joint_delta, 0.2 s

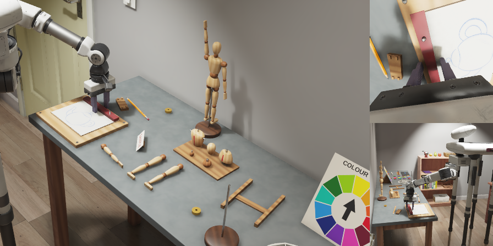R joints -62 105 111 120 88 65 37, 652 49 31, 1 1 -100, -100 4 -1, 42. Torso joints 666. Base. Camera -373 -1293 1056, 63 56 -54, 69 -72 6

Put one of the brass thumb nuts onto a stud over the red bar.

R492528461505457520491500 B500500500
